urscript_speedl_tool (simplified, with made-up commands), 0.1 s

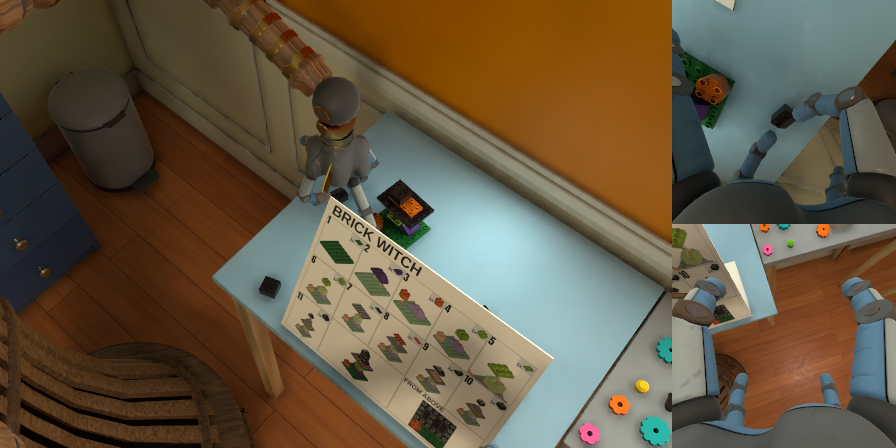R 169 962 94, 45 87 20, -15 29 -94, 195, tips 0 -110 179, 109 0 179, 0 109 179, -109 0 179. L -18 1177 770, 0 100 0, -86 0 -50, 40, tips 0 30 162, 146 0 158, 0 -29 163, -143 0 160. Base. Camera 1198, -2 86 51, 100 2 0

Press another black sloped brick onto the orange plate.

right: speedl(in_tool([0.000, 0.000, 0.000, 0.00, 0.00, 0.00]), a=5)
right: rq_move(0)
right: set_thumb([0.000, 0.000, 0.000])
right: set_index([0.000, 0.000, 0.000])
right: set_middle([0.000, 0.000, 0.000])
right: set_ring([0.000, 0.000, 0.000])
left: speedl(in_tool([0.006, 0.004, 0.037, 0.00, 0.00, 0.00]), a=5)
left: rq_move(211)
left: set_thumb([0.000, -0.013, 0.010])
left: set_index([0.000, 0.000, 0.000])
left: set_middle([0.000, 0.017, 0.000])
left: set_ring([0.000, 0.000, 0.000])
set_base([0.000, 0.000, 0.00])
